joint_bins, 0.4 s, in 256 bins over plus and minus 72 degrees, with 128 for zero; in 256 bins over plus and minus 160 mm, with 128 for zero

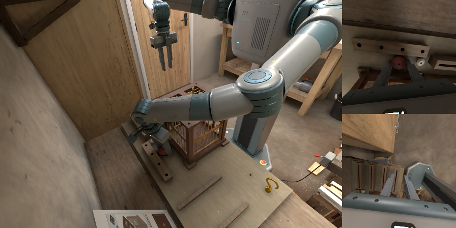R joints 108 51 -103 129 -81 83 -18, 470 -233 246, 0 0 -100, -100 -8 0, 32. L joints 80 16 -100 62 98 -79 -116, 685 94 34, -18 -6 -98, 33 -95 0, 53. Torso joints 793. Base. Camera 826 526 623, -31 -69 -65, -87 48 -9

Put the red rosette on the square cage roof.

128 128 128 128 128 128 128 65 137 131 131 131 134 122 137 86 128 128 128 128
